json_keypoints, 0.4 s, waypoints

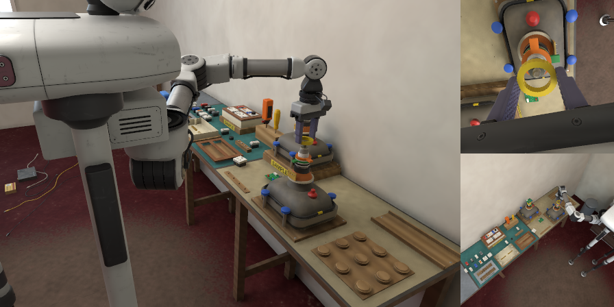R 752 132 1069, 0 -1 -100, -99 -10 1, 49. Base. Camera 92 -627 1470, 41 80 -43, 89 -45 2
{"arm": {"points": [752.8, 133.3, 1189.1, 786.6, 135.3, 1068.9, 717.8, 128.2, 1069.3]}, "base": [0.0, 0.0, 0.000]}

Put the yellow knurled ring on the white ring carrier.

{"arm": {"points": [753.7, 133.6, 1175.1, 782.5, 135.4, 1054.9, 723.7, 129.2, 1055.3]}, "base": [-0.1, -0.3, 0.000]}
